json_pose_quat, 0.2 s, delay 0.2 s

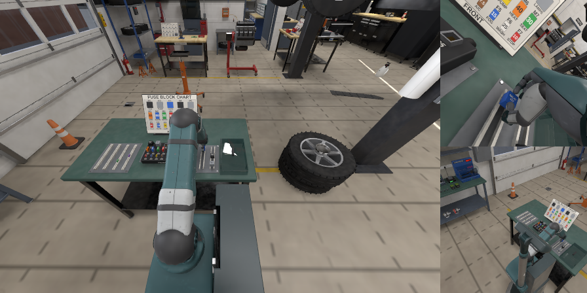R 62 -634 35, 0 0 -100, -1 -100 0, 13, tips 17 26 107, 17 65 108, 6 43 74. Base. Head -90 47. Camera -60 93 817, 0 -69 -73, -100 0 0
{"arm": {"position": [0.062, -0.634, 0.035], "rotation": [0.000, -1.000, 0.007, 0.002], "gripper": 0.013, "thumb": [0.017, 0.026, 0.107], "index": [0.017, 0.065, 0.108], "middle": [0.006, 0.043, 0.074]}, "base": [0.000, 0.000, 0.000], "head": [-1.570, 0.814]}

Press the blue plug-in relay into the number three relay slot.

{"arm": {"position": [0.062, -0.634, 0.041], "gripper": 0.000, "thumb": [0.017, 0.033, 0.104], "index": [0.018, 0.058, 0.106], "middle": [0.006, 0.044, 0.069]}}
